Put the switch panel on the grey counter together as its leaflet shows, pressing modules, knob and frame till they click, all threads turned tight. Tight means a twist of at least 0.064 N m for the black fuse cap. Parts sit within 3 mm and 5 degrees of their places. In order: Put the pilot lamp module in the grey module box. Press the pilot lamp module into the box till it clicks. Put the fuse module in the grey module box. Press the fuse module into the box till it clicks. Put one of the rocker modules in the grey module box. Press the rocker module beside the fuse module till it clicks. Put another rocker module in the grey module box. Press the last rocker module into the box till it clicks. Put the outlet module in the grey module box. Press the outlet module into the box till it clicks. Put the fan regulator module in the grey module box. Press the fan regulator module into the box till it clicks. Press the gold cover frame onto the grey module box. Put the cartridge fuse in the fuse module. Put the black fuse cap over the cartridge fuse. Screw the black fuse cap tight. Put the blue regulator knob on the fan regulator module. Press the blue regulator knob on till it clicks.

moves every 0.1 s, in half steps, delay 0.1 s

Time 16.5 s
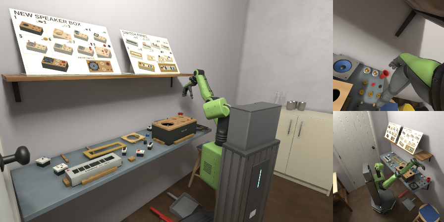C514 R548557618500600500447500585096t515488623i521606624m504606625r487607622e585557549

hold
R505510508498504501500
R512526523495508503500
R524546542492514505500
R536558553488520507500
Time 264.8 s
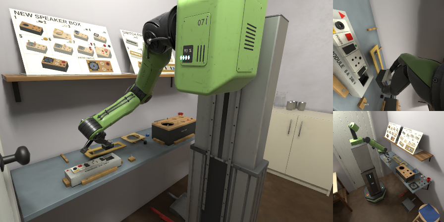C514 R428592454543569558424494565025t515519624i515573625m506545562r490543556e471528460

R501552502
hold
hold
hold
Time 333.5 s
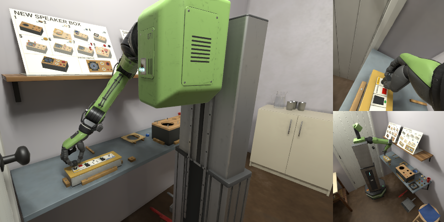C514 R401603426501600499417500445013t515533624i523561625m505561625r490543556e450502482

R500520500e500520500
Re500506500
R502502499
hold
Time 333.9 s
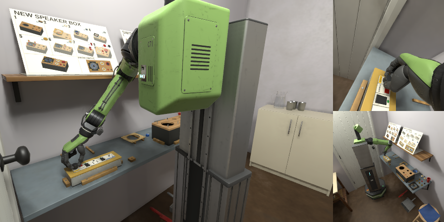C514 R401606426501600500417500445013t514533624i523561625m505561625r490543556e450505482

R500502500499500498500
hold
R500502500500512500500
R502502499500538500500t503518494
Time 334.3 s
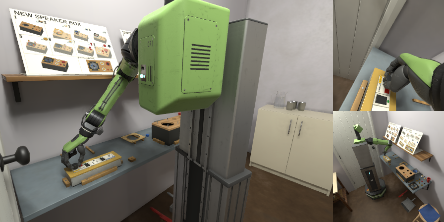C514 R401606426501600499415500447013t514533624i523560625m505561625r490543556e451505482

R502502499500558500500
R500502500500564500500
R500502500500566500500
R500504500500566500500
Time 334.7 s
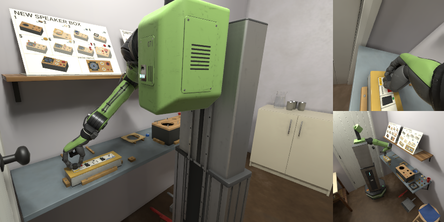C514 R401606426500600499401500490013t515533624i523561625m505561625r490543556e461517481

R500504500500566500500
R499504498500566497500
R499504498499566496500
R499504498498566494500
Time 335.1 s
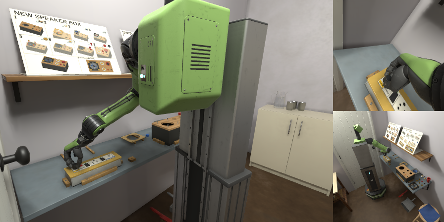C514 R401606426501600498407501538013t515533624i523561625m505561625r490543556e470535472

R498504501498566494500
R498504501498566494500
R498504501499568496500
R498504501497568497500
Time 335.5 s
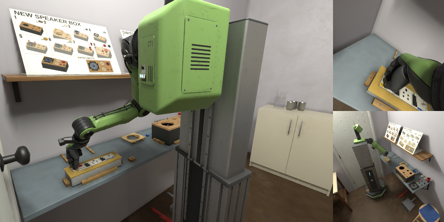C514 R401606425502600495436505577013t515533624i523561625m505561625r490543556e469547460

R500504500499568498500
R500502500502566499500
R500504500503554497500
R500504500502528499500
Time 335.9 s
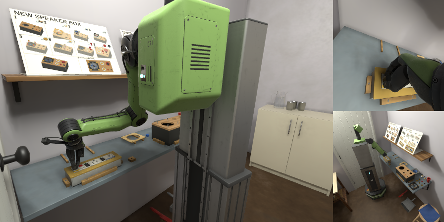C514 R401606425501600495477505597013t515533624i523561625m505561625r490543556e464554449

hold
R500504500500502500500
hold
Rt501510497i499494498m500496498
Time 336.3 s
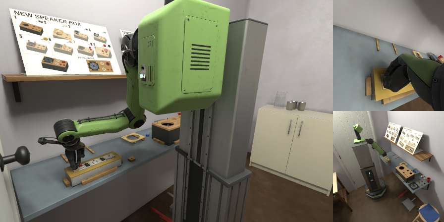C514 R401606425501600495481505598013t515533624i523561625m505561624r490543556e464555449

Rt500501500i500499500m500499500
Rt500499500i500501500m500501500
Rt500498500i500503500m500503500
Rt500497500i500504500m500504500
Rt500495500i500506500m500506500r500499502
Rt500495500r500499505
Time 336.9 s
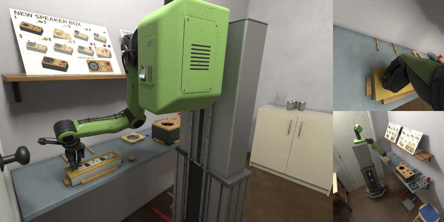C514 R401606425501600495481505598021t515529624i523565625m505565625r490543556e464555448

Rr500497506
Rt500498500r500498506
Rm501501500r500499505
R500498500500480500500
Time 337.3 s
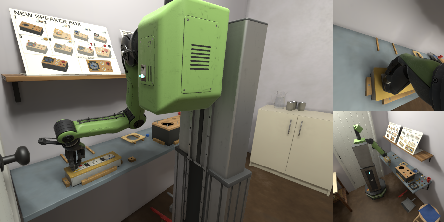C514 R401606425501600495481505598029t515525624i523569625m505569625r490540563e464555448

R500498500498440501500
R501498502498410501500r500500501
R503498500501400504500
R502500499502398506500
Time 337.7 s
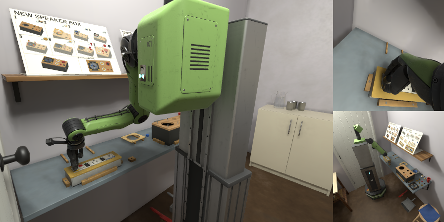C514 R401606426502600495446505584029t515525624i523569625m506569625r490540566e468550457

R500500497504398507500
R502500499502398506500
R502500499501398504500
R500500500498398501500
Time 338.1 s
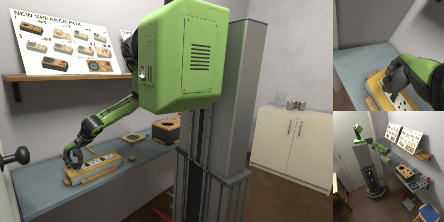C514 R401606426500600499403500523029t515525624i523569625m506569625r490540566e468530475

R499500498499398498500
R500502497500398500500
R502500499498402507500
R503498503497422508500
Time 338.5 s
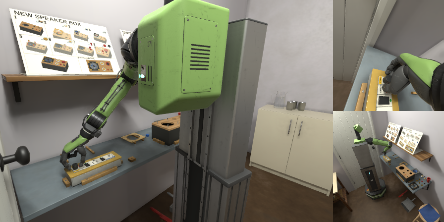C514 R401606426499600500419499442029t515525624i523569625m506569625r490540566e450505482

R501496504497460505500
hold
hold
hold
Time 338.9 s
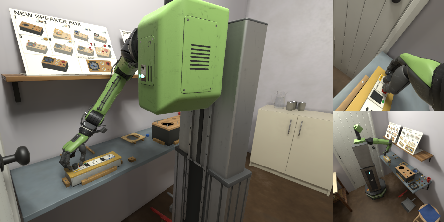C514 R401606426496600497437495422029t515525624i523569625m506569625r490540566e447502482

Rt500506500i500493500m500494500
Rt500501500i500499500m500500501
Rt501507498i500497499m500497499r500500499
Rt500503500i500496500m500496500r500501500
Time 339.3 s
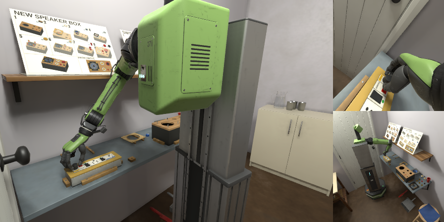C514 R401606426496600497437495423023t515528624i523566625m506567625r490540566e447502482

Rt500502501i500497501r500500501
Ri500497501m500497501r500500501
Rt500503501i500501500m500496501
Rt500505500m500496500
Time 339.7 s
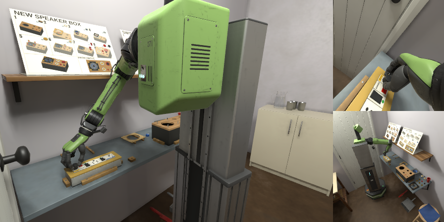C514 R401606426496600497437495423018t515530625i524563626m506563625r490540566e447502482

Rt500507498i500494498m500497498r500500499
Rt501515494i499490497m499494496r500500497
R500502497500514497500t502520492i498488497m499491495
R500502497503546492500t501514495i499492498m500494497r500500497
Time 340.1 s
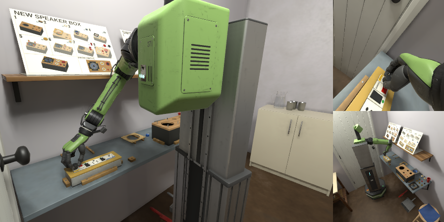C514 R401606426497600497434496425013t515533624i524561625m506561624r490540564e448503482

R499502498502570490500t501513496i499493498r500500497
R499502498500580494500t502515495i499493498m500494498r500500497
R500500500502582499500t503518494i498492497m499493497r500500497
R500500500501584502500t504520493i498491497m499492497r500501497
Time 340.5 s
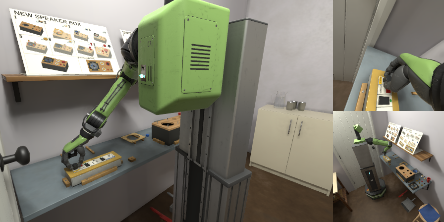C514 R401606426500600499404500473013t514532624i524560625m506561624r490540560e457512482

R500502500500584500500r500501497
R500502500500584497500t504518494i499492497m500493497
R499502498499584496500t504520493i498491497m500492497r500501498
R499502498498584494500t504519493
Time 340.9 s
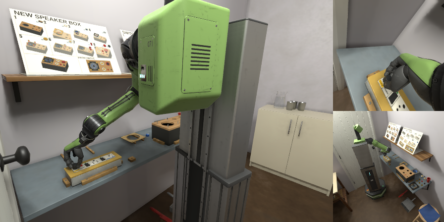C514 R401606426500600498406501535013t514533624i524560625m506561624r490542557e470534473

R499500498498584494500r500501499
R499500498498582494500r500501499
R498502501499582496500
R498502501500584497500
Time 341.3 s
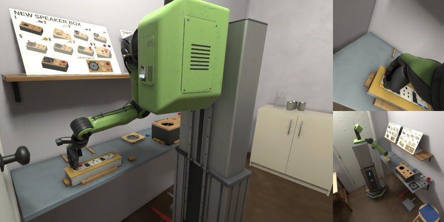C514 R401606425502600494445506583013t515532624i523560625m506561624r490543556e469549458

R498500501503570497500
R499500498502536499500
hold
Rt503517494i499492497m500494497
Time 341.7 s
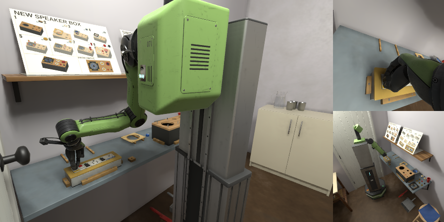C514 R401606425501600495474505596013t515532624i523560625m506561624r490543556e465554450

Rt502513496i499493498m500496498
R500502500t501508498i499496499m500498499
Rt500501500i499500500m500499500
Rt500499500i500501500m500501500
Rt500498499i500503500m500503500
Rt500497499i500504500m500504500
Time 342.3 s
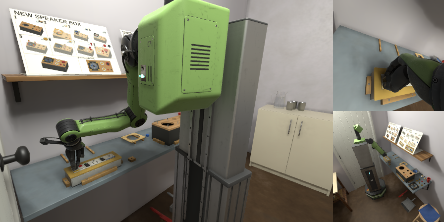C514 R401606425501600495474505596017t515530624i523562625m506562624r490543556e465554450

Rt500495500i500506500m500506501r500499502
Ri500505500m500505501r500499505
Rr500499505
Ri500502500m500502500r500499505
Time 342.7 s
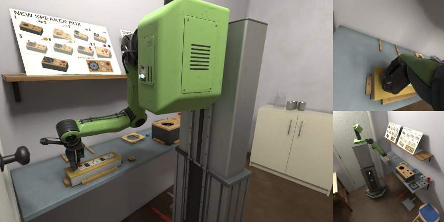C514 R401606425501600495474505596028t514525624i523568625m506568625r490542560e465554450

Rr500499505
R498498501500482500500r500499504
R498498501500442500500r500499503
R501498502500412503500
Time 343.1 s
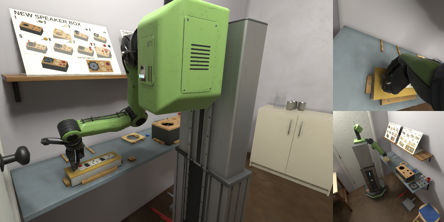C514 R401606426502600495456505589030t514525624i523569625m506569625r490540565e467551455

R503498500501402504500
R503500497502402506500
R500500497504402507500
R502500499502402506500
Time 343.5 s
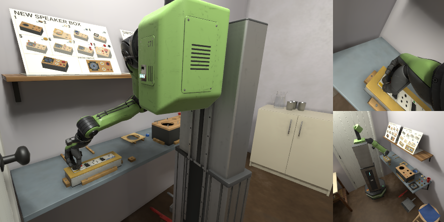C514 R401606426501600499407501538030t514525624i523569625m506569625r490540566e470535472

R503500500500400503500
R500500500498400501500
R499500498499402498500
R499500498500404500500
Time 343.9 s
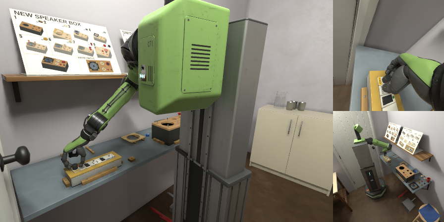C514 R401606426500600499406500465030t514525624i523569625m506569625r490540566e456511482

R502500499498404507500
R501498502497424508500
R503498503497462505500
hold
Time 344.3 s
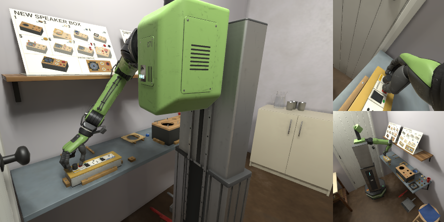C514 R401606426496600497437496423030t514525624i523569625m506569625r490540566e447503482

R500498500
hold
hold
Rt501503500i500497500m500497500
Rt501510500i500489500m500490500
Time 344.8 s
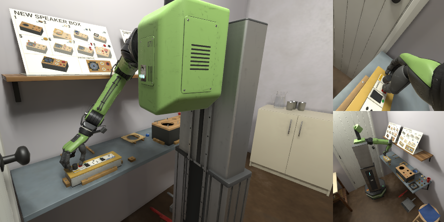C514 R401606426496600497437495423030t514525624i523569625m506569625r490540566e447502482

Rt501504500i500499500m500498500
Ri500499500m500498500
Rt500503500m500496500
Rt500503500i501500500m500495500
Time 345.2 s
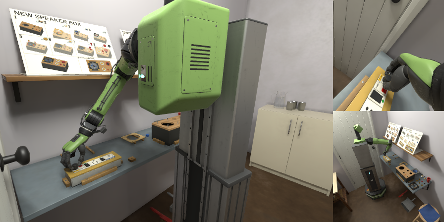C514 R401606426496600497437495423020t515530624i524565625m506564625r490540566e447502482

Rt499504500i500501500m500498500
Rt500504498i500497499m500497498
Rt501512496i499493498m500493497r500500498
Rt502519493i499490497m500490495r500500497
R502500499500502500500t501514496i499493499m500492497r500500497
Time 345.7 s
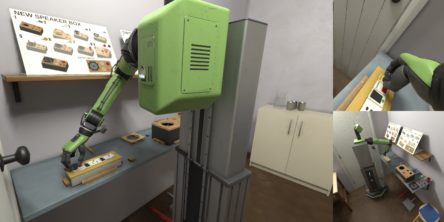C514 R401606426496600497437495423014t516533624i524563625m506561625r490540565e447503482

R500502497503528495500t501512496r500500497
R499500498502560490500i499494498r500500497
R499500498501578492500t502515495m499492497r500500497
R500500500500584497500t502518494i499494498r500500497
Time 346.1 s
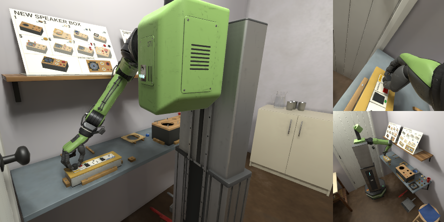C514 R401606426500600499417499445014t515533624i524562625m507561625r490540561e452507482

R500500500500584500500t502520493i498493498m499491496r500501497
R500500500501584502500
R500502500502582499500i498492497r500501498
R499502498500582497500t502516495i499493498m500492497r500501499
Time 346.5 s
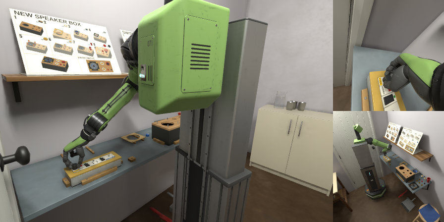C514 R401606426500600498400500497013t515533624i523562625m506561625r490541558e464520480

R499502498499584496500t502518494i499492498r500501499
R499502498498584494500t503519493m500491496r500502499
R500500500498582494500
R498500501499582496500i499492497
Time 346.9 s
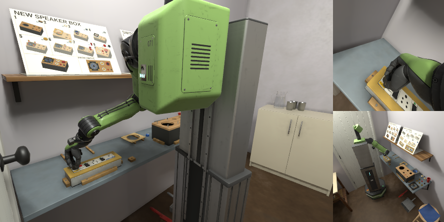C514 R401606425502600496417503556013t515533624i524562625m506561625r490542556e471541467

R498502501499584496500
R498502501503582497500
R500500500503554497500
hold
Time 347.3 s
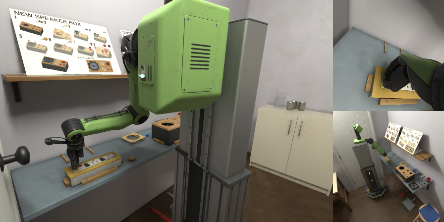C514 R401606425501600494470506595013t515533624i524562625m506561625r490543556e465554450

Rt502517494i498494498m500492497
Rt502513496i499496499m500494498
Rt501510497i499496499m500495498
Rt500504499i500498500m500498499
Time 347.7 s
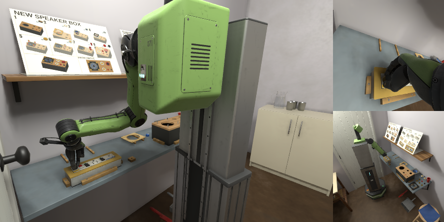C514 R401606425501600495473505596014t516533624i524562625m506561625r490543556e465554450

Rt500499500i501500500m500501500
Rt500499500i500502500m500502500
Rt500498500i500503500m500503500
Rt500497500i500504500m500504500
Rt500494500i500505500m500506500r500498504
Ri500503500r500499505
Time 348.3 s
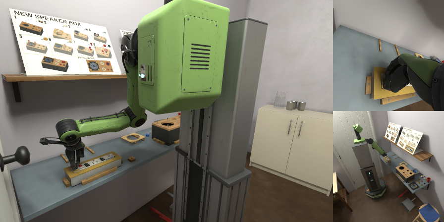C514 R401606425501600495473505596022t515529624i524566625m506565625r490543556e465554450

Rr500499505
Rr500499505
R500500500500496500500i499501500r500499505
R498500501498464501500r500499504
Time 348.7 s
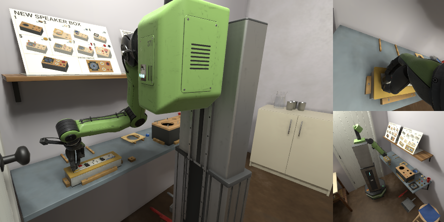C514 R401606425502600495473505596029t515525624i524569625m506569625r490541562e465554450

R498498501500426503500
R501498502501404504500
R504498499502400506500
R503500497504402507500
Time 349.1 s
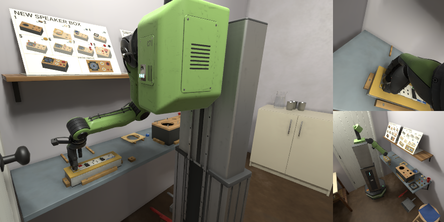C514 R401606426502600496433505574030t515525624i523569625m506569625r490540566e469546461

R500500497504402507500
R502500499501402504500
R502500499500402503500
R499500498499402498500
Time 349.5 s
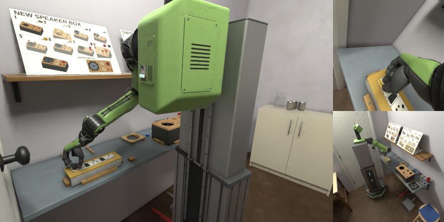C514 R401606426500600500400500501030t515525624i523569625m506569625r490540566e463520480

R499500498499402498500
R499502498500404503500
R501500502498410510500
R503498503497442508500
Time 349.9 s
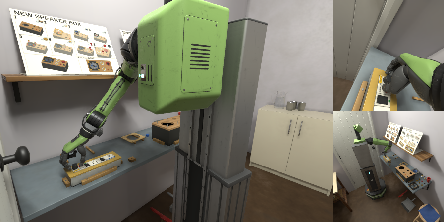C514 R401606426498600499424498435030t515525624i523569625m506569625r490540566e449504482

R501496502497478503500
hold
hold
Rt500503500i500498500m500497500
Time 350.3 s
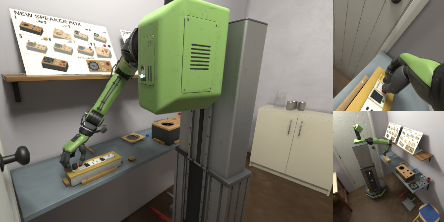C514 R401606426496600497437495422030t515525624i523570625m506569625r490540566e448502482

Rt500510500i500490500m500490500
Rt500502500i500499500m500499500
Rt500508498i500497499m500497499r500500499
Rt501513495i499496498m499495497r500500497
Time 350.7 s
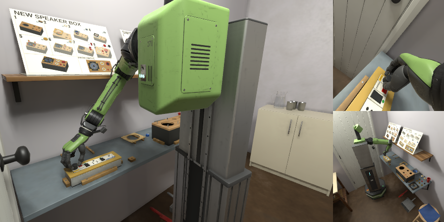C514 R401606426496600497437495423020t515530624i523565625m506565625r490540566e448502482

Rt502520494i499491498m499490497
R500502500502504499500r500500497
R499502498503530495500i499492498m500491497r500500497
R497502497502560490500
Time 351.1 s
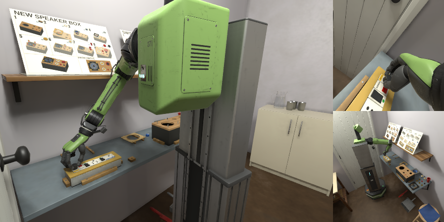C514 R401606426497600498434496425013t516534623i523563625m506563625r490541562e448503482

R499502498501578492500t501517494r500500497
R500500500500582497500
R501500502500586500500r500501497
R501502502501586502500
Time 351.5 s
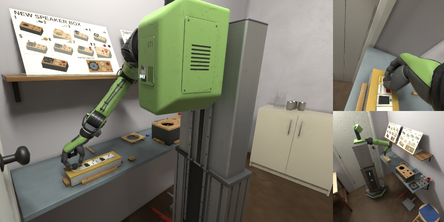C514 R401606426500600499404500472013t515534624i523562624m506562624r490541559e459514482

R501502502500584500500
R498502501500584497500r500501499
R497502500499584496500
R497502500498584494500
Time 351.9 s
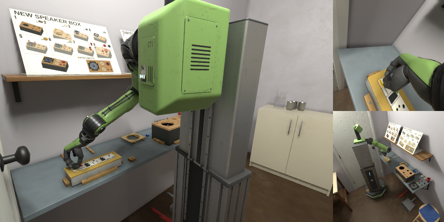C514 R401606426500600498406501535013t515534624i523562624m506562624r490542557e470536471

R498502501498584494500
R498502501498584494500
R498502501499584496500
R500502500500580497500
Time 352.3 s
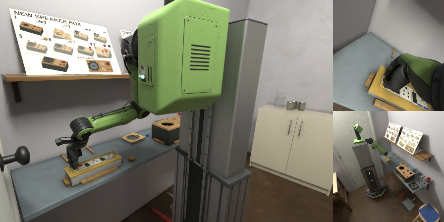C514 R401606425502600495445505583013t515534624i523562624m506563625r490542556e468551456

R500502500502554499500
hold
hold
Rt501515495i499495499m500493498r500501499
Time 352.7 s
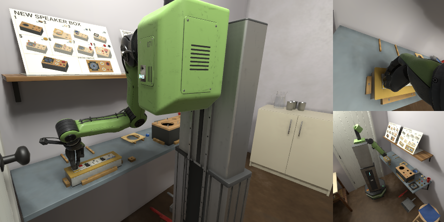C514 R401606425501600495474505596013t515534624i523562624m506562625r490542556e465554450

Rt500506498i500498499m500498499r500501500
Rt500499500i500501500m500501500r500499500
Rt500498500i500502500m500502500r500499501
Rt500498500i500503500m500503500
Rt500497500i500504500m500504500
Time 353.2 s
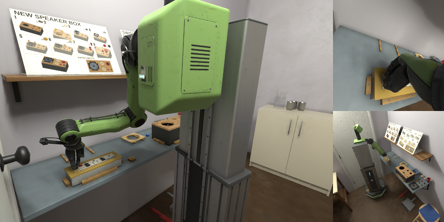C514 R401606425501600495474505596018t515531624i523564624m506564625r490542557e465554450

Rt500494500i500504500m500504500r500499504
Ri500503501m500503501r500499505
Ri500502501r500499506
Rr500499505
